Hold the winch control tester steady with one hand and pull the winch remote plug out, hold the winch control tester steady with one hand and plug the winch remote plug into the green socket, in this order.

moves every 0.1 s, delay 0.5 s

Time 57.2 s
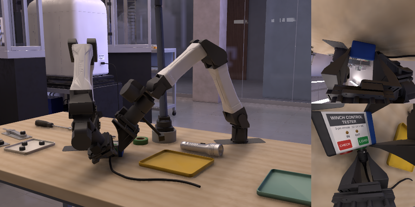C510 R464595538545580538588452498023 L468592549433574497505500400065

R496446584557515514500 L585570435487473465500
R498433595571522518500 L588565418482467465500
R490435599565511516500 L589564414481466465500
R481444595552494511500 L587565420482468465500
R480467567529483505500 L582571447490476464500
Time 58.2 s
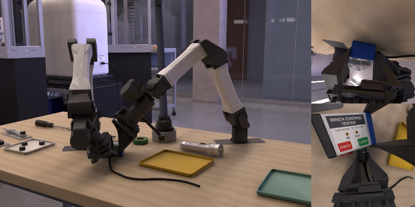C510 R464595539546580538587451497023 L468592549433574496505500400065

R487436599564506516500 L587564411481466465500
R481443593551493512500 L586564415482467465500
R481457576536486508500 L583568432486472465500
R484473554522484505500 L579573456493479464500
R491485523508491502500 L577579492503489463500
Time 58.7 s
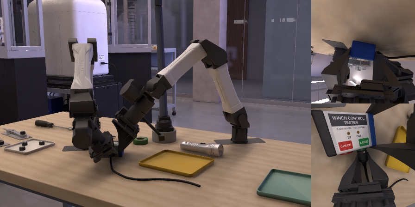C510 R464595539546580538586450502023 L468592549433574497504500400065

R498495492496499500500 L575585527513498461500
R501500473488503498500 L577586548519503460500
R503502463484503497500 L574582556521506461500
R502501481492502499500 L553562536514503472500
R500499501502501500500 L532542513507500483500
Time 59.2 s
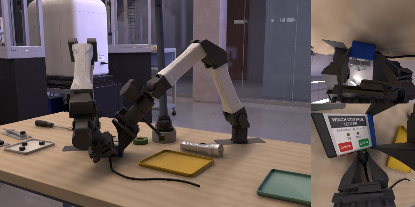C510 R464595539545581538587450504023 L468592549433574497505500400065

R499498506504501501500 L529537506505498485500
L528537506
hold
L529539509
R497498508505499501500 L533543506505498482500
R488497524509490503500 L555561488501491474500
R480493543516483505500 L576578469497483465500
R482478561531490507500 L582579455493479464500
R487461577547502511500 L584575442490475464500
R494445587563515516500 L586570427485471465500
R499434594573522520500 L588566414482467466500
R494438589563512517500 L587567418483468466500
R487446582547498512500 L585568427485471466500
R485458570534489509500 L583570439488474465500
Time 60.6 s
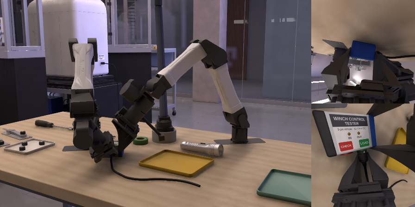C510 R464595539545581538586449507023 L467592550433574498504500400065

R483470556522483506500 L582573451491477465500
R481483541510478504500 L580575463494480464500
R480490533506479502500 L580577470496482464500
R483478553524490505500 L581575461494480464500
R488460576545503509500 L583572447490476465500
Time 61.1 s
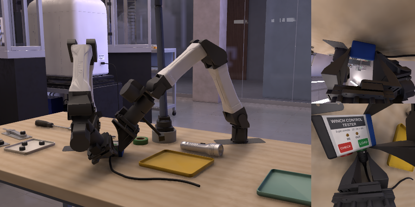C510 R464595540547579540587451496023 L468592549433574497504500400065

R493445589561513514500 L586568429485471465500
R495435596570517517500 L589565415481467466500
R489436594564508516500 L589564412481466466500
R483443589552496512500 L588564416482467466500
R482459570536491509500 L585569437487473465500
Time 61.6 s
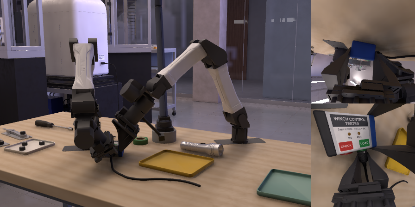C510 R464595539544581538586450507023 L467592549433574498504500400065

R484476547520489506500 L582574463494480464500
R491488518506494503500 L581579497504489462500
R499497490494500500500 L581582529513498461500
R501502473487502499500 L583584548519503459500
R503504463482502498500 L580581556521505460500
R502502481490501499500 L557560535514503471500
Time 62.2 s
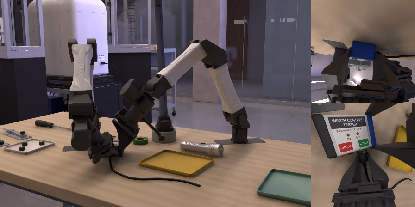C510 R464595540546580540587450499023 L468592549433574497504500400065

R500500501500500501500 L536540512507499482500
R499499507503500501500 L532535504505498484500
R499499507 L531535504505498484500
L532536506505498484500
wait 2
R499500503501500501512 L517517504503499492510
R500500500500500500500 L504501500500500499500
R498497498499499500500 L501497499500500500500
R496494496498499500500 L498492498499500502500
R493488494497499500500 L499488498499501503500
R489481493 L502483498
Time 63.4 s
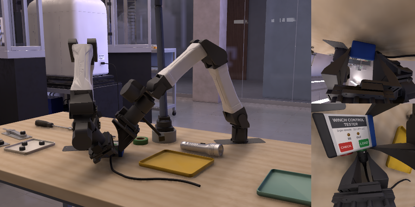C510 R464595538545581538587450502023 L467591550432573499502501400065

R483471491 L505478498
R477461491 L508471498
R475455492499498501500 L512459497499501504500
R474452495 L515449497499502504500
R478458496500497501500 L520444499499502503500
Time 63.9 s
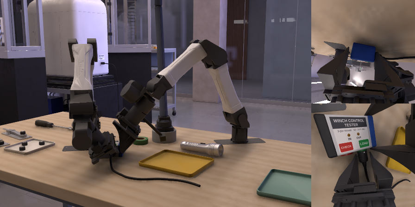C510 R463595538545581538587450502035 L468592551432574499502501400075

R482466498500497501500 L524444501
R487476500 L522450503
L520460503
R494491502499498501500 L515473503
hold
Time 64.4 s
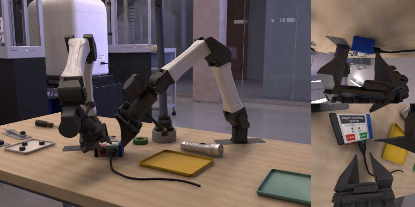C510 R457584533546582533587450503035 L470584550431572498503500400075

hold
hold
hold
hold
hold
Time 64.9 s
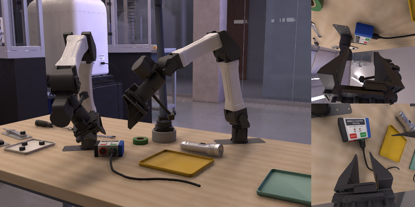C510 R453576532545582535587450504035 L476569549429570498502499400075

hold
hold
hold
hold
hold
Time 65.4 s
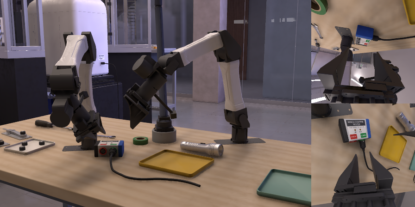C510 R453576532545582535587451504035 L477570550431572499502500400075

hold
hold
hold
hold
hold
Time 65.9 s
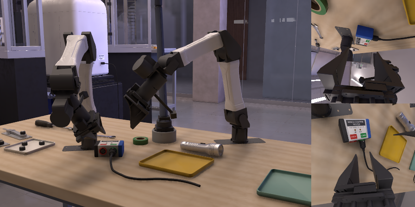C510 R453576532545582535587451504035 L477570550431572499502500400075

done
